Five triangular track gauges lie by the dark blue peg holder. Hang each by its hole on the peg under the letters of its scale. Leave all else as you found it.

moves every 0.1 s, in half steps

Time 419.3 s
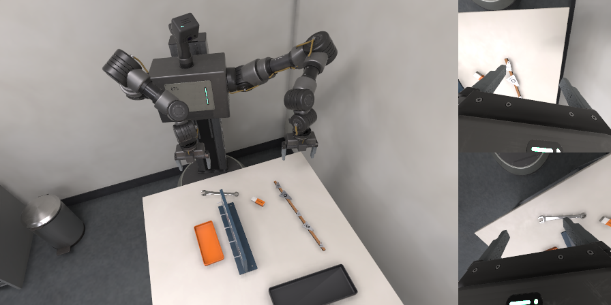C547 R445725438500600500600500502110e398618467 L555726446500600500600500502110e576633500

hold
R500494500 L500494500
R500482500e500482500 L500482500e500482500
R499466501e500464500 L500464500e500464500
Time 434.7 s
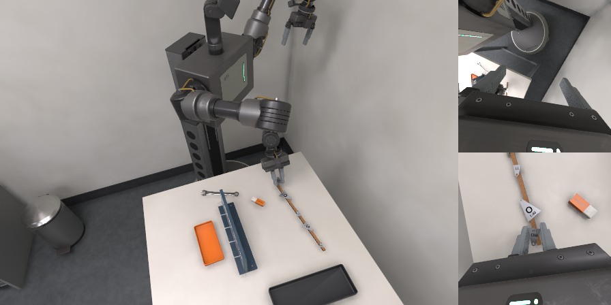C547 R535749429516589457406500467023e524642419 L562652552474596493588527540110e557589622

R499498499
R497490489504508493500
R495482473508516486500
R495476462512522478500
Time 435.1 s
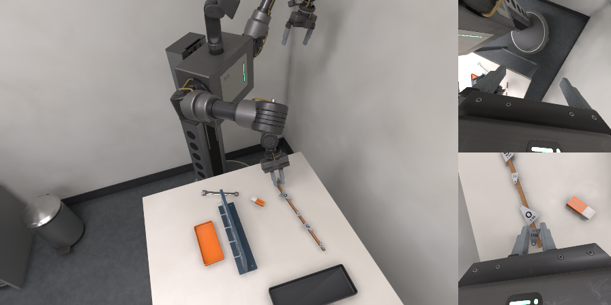C547 R535746426519589459404508474023e520641415 L562652552474596493588527540110e557589622

R492472456513524477500e439472437
R492470456515526475500e433472440
R490470458515526475500
R490470458513526477500e417492430
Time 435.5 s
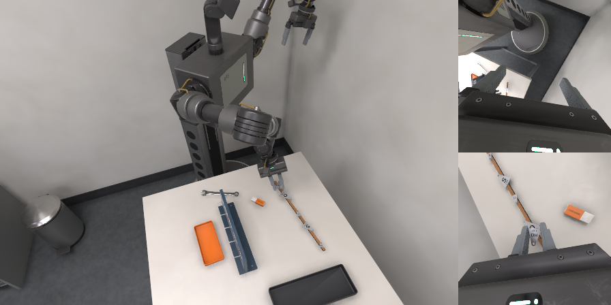C547 R533740416527589464404527495023e506635401 L562652552474596493588527540110e557589622

R490470455513526477500e407510426
R491472454513524474500
R490472455513524474500
R490470455513524474500
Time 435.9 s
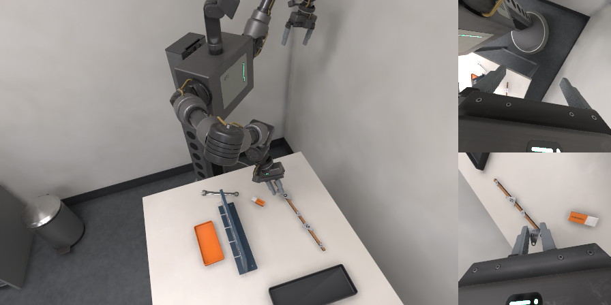C547 R531733406537587467412544516023e486636387 L562652551474596494588527540110e557589622

R492470456513524474500e388524450
R490470455513524474500e385532455
R487472452515524475500e389528467
R487470452513524474500
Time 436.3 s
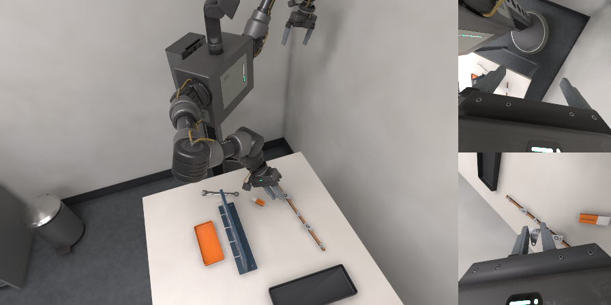C547 R529727396547582469426556537023e462641378 L562652551474596493588527540110e557589622

R489472454513524474500
R487470455515524473500
R486470454513522471500
R486470451513522471500
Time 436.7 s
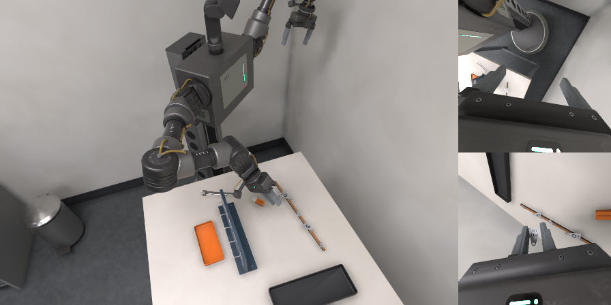C547 R526721386558575468446565554023e439648375 L562652552474596493588527540110e557589622

R484474450515522473500
R483474451513522471500
R482474452513520471500
R480472451513520471500
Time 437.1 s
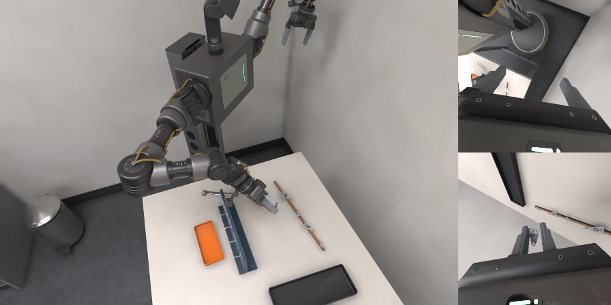C547 R522715375567566465470567568023e419655378 L562652552474596493588527540110e557589622

R479474450515520470500
R476476450513520468500
R474478448512518470500
R472478449513518468500
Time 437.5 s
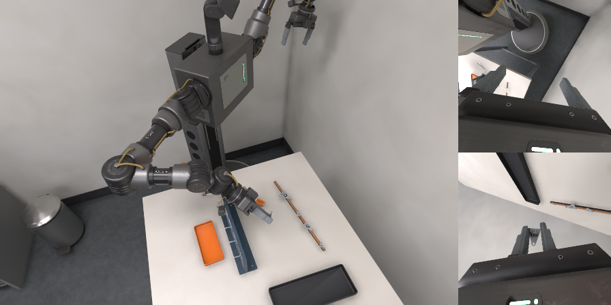C547 R517710364575554461495563577023e404662384 L562652551474596493588527540110e557589622

R469480449515516470500
R463484446515514467500
R456488445515512467500e443530540
R442498445516508468500e441536546
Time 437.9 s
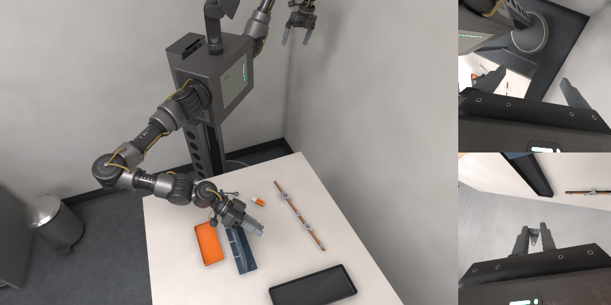C547 R508707353582540459517552584023e391667391 L562652552474596493588527540110e557589622

R432510450517502470500
R421532461519490477500
R417552477518478487500
R423562497514472500500
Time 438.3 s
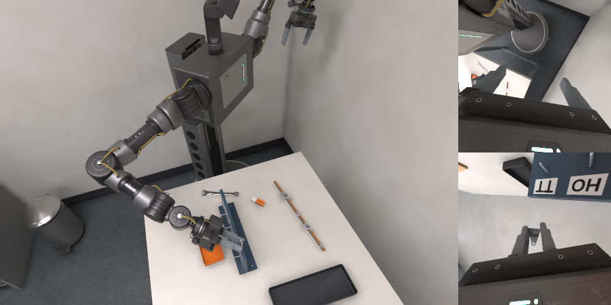C547 R494713346589532469517539590023e380672400 L562652552474596493588527540110e557589622

R431568512512468508500
R441568522510466515500
R448566526509466520500
R454564528506468522500
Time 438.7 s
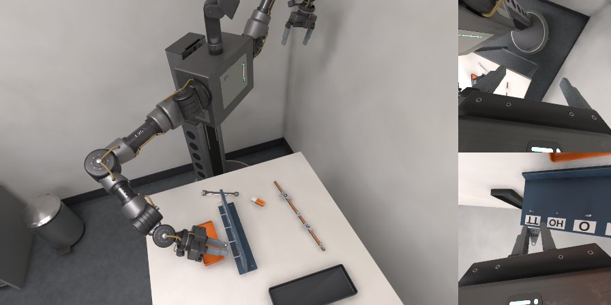C547 R478729350590544496488532594023e380670401 L562652552474596493588527540110e557589622

R458562530505470524500
R464554527505474521500
R471542522503480517500
R483524512502488510500
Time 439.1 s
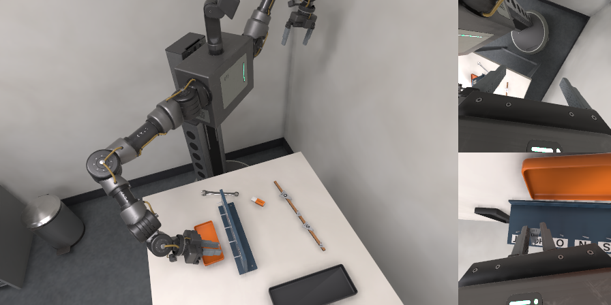C547 R471740355582556512468526591023e384667397 L562652551474596493588527540110e557589622

hold
hold
hold
R512512508
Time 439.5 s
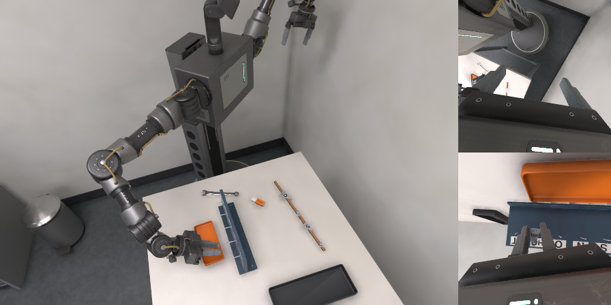C547 R471740355582556513467526591023e384666396 L562652552474596493588527540110e557589622

R522524515
R525522515
R524514512
R522506509
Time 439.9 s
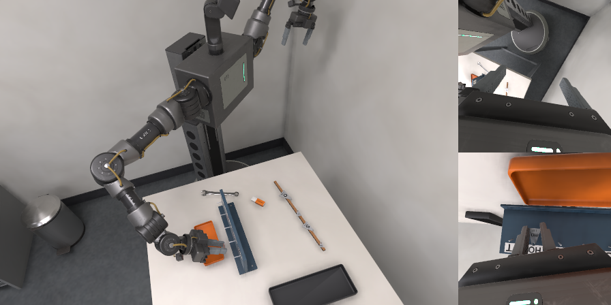C547 R477745358582556513467526591023e387667394 L562652551474596494588527540110e557589622

R519504506
R511502505
hold
hold
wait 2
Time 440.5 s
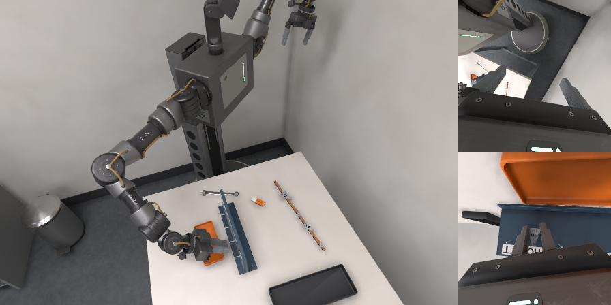C547 R478745359582556513467526591023e388667393 L562652552474596493588527540110e557589622

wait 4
R504496498500502500500
R507494498500504500500
R507494501
R506498503
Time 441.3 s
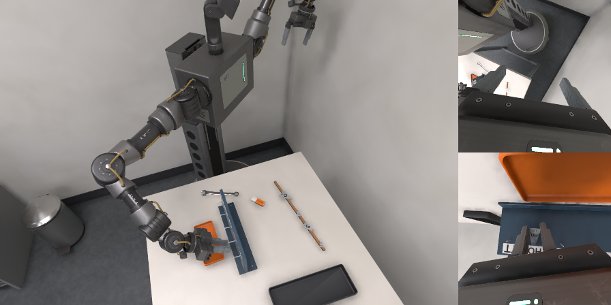C547 R480744359582556512469526591023e388667393 L562652552474596493588527540110e557589622

R506500503
R509502503
R513502504
R516502504
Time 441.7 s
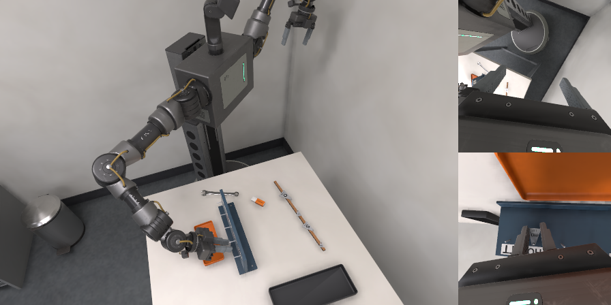C547 R481745359582556512469526591023e389667393 L562652552474596493588526540110e557589622

R514502505
R511502505
R506502503e505494494
hold
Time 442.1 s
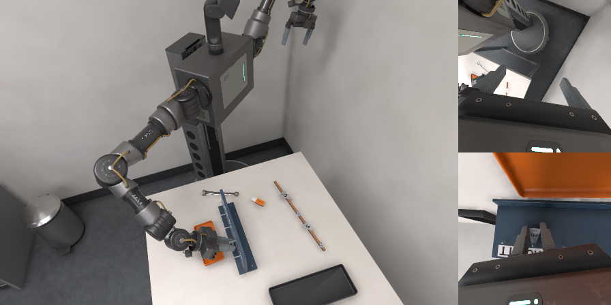C547 R484745360582556512469526591023e390666391 L562652552474596493588527540110e557589622

hold
hold
R500498500500500500510
hold
R500500500
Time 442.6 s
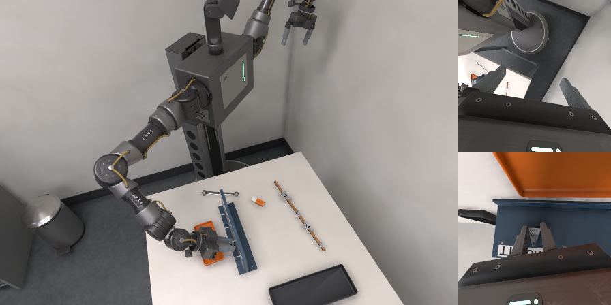C547 R484745360582556512469526592031e391666391 L562652552474596493588527540110e557589622

hold
hold
hold
R491498497
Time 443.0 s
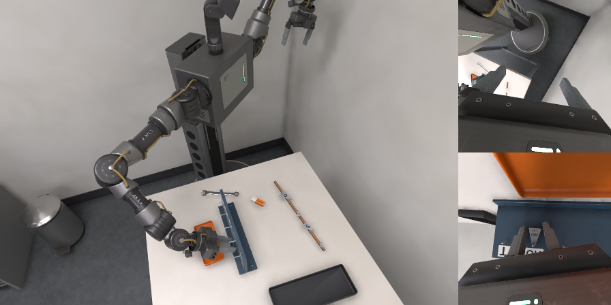C547 R484745360582556512469526591033e391666391 L562652552474596493588527540110e557589622

R476496494
R463494490
R457494487
R466494490
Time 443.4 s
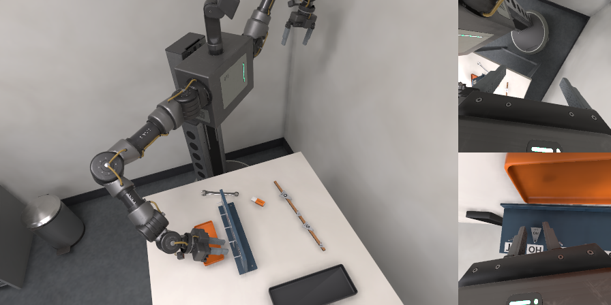C547 R476744358582556512469526592033e387666394 L562652552474596493588527540110e557589622

hold
hold
R501500501
hold
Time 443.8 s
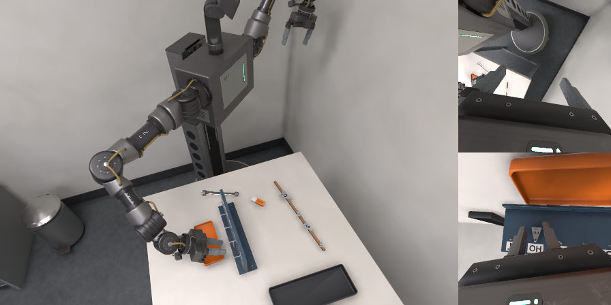C547 R475744357582556512469526592033e386665394 L562652552474596493588527540110e557589622

R502488489503502497505
R507466466504504493500
R515446446505504491500
R521434434507504490500
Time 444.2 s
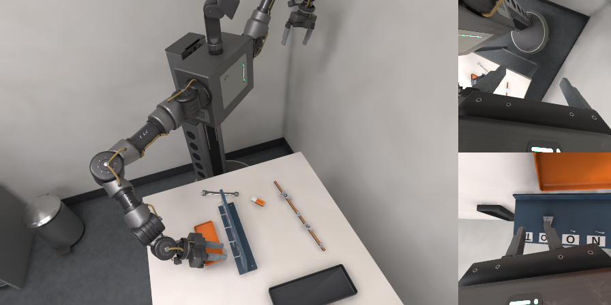C547 R477735349585552512473524593038e388665393 L562652552474596493588526540110e557589622

R529426431505504491500
R538422434501502493500
R551428443494496497500
R564438458484490502500
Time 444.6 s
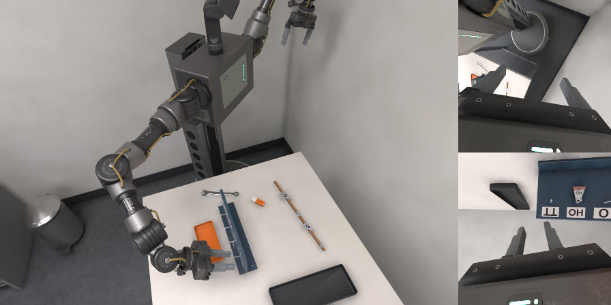C547 R486720336587549512472526592038e396664388 L561652552474596493588526540110e557589622

R570454478478484506500
R565474501475482512500
R559492517474480516500
R555502527472480518500
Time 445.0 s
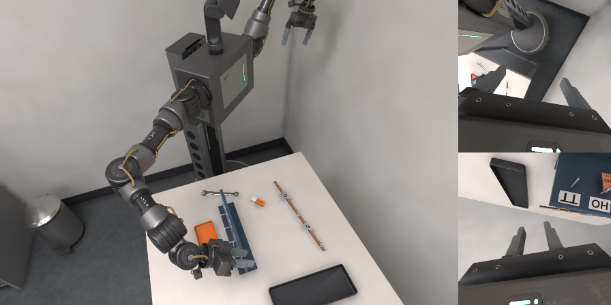C547 R499715336581557513459538583038e407662382 L562652551474596494588526540110e557589622

R549508530474480516500
R548512534474480516500
R545516537474480516500
R544520538475480518500e534486488
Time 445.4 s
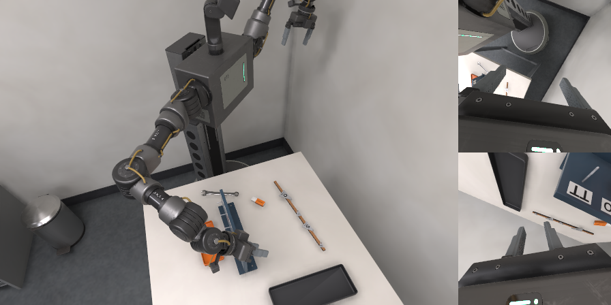C547 R510718344570570512441548565038e414661379 L562652551474596494588526540110e557589622

R542520540475480518500
R541520541475478518500
R540524543475478518500
R540524543475480518500
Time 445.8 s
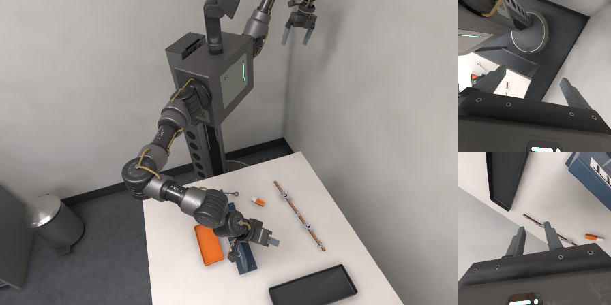C547 R518722352560580508427550547038e422658377 L562652552474596494588527540110e557589622

R538526544475480518500
R538526547475480518500
R538528547475478518500e558486491
R537528546475478518500e566484494
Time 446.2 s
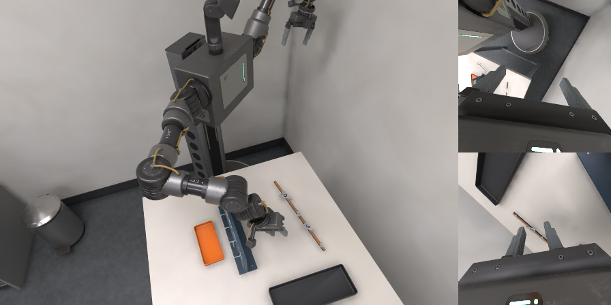C547 R527729363547588500414545523038e434656375 L562652552474596494588526540110e557589622

R537526546475480518500
R535528547475480518500
R535528547475478518500
R535530547475478518500
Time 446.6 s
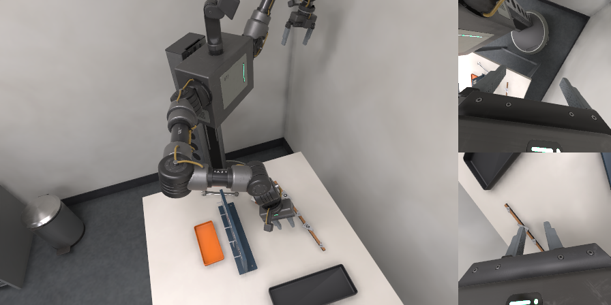C547 R535735373536593489407536501038e449654374 L562652552474596494588526540110e557589622

R537530548475480518500
R537530548475480518500
R535530547475478518500
R534530548475478518500e604492529
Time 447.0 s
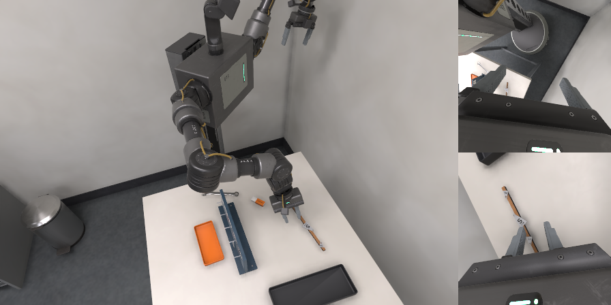C547 R542741382527594478404523483038e470654377 L562652552474596494588526540110e557589622

R534530548477480519500
R536530550475480518500
R533528547476480516500
R529522539481484515500
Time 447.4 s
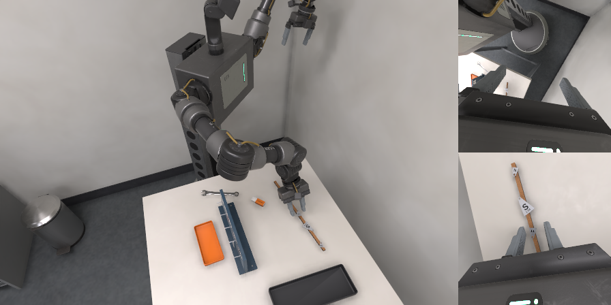C547 R550748393519591464407505464038e492654387 L562652552474596494588527540110e557589622

R519516526488488510500
hold
R500500503
hold
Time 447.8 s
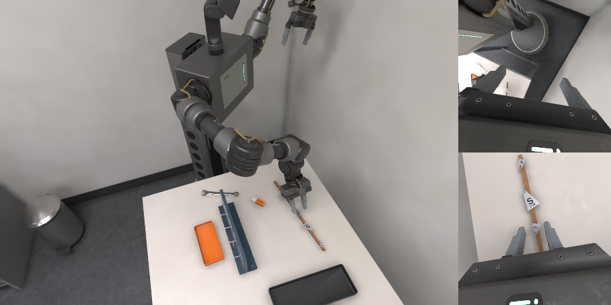C547 R551749396517590461408500460038e499655391 L562652552474596494588526540110e557589622

R500500500
hold
hold
hold
hold
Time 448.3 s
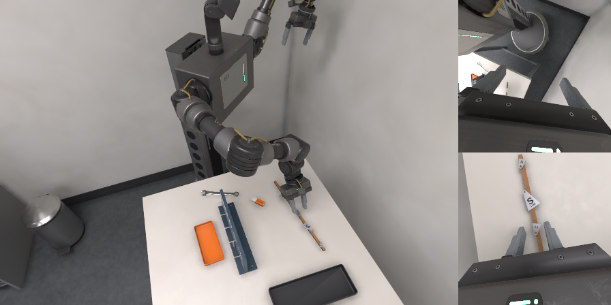C547 R552749396517590461408500460038e499656391 L562652552474596493588527540110e557589622

R501516490499502501494
R504532484499504501500
R502538489
R500532494
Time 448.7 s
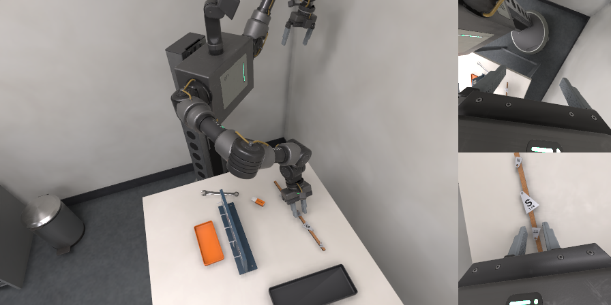C547 R552755393516590460408499462032e500659391 L562652552474596493588527540110e557589622

R499518499
R499506501
hold
R500500500499500499482
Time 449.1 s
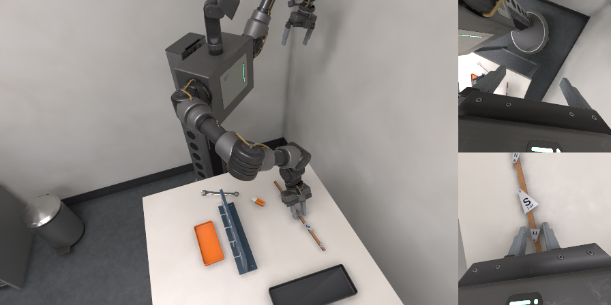C547 R552757393516590460408500462032e500661391 L562652552474596493588527540110e557589622

R500500500
R500500500500500500500
R500500500500500500494
R500498500
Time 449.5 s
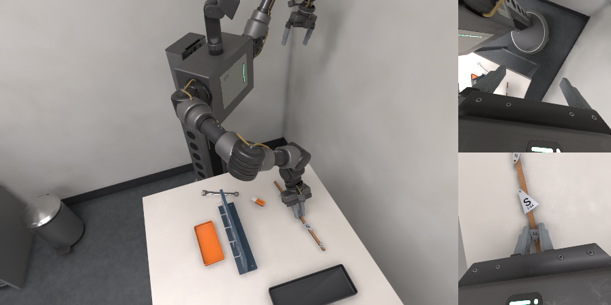C547 R552757393516590460407500462017e500661391 L562652552474596493588527540110e557589622

R499484501
R500468500
R500460500
R500460500
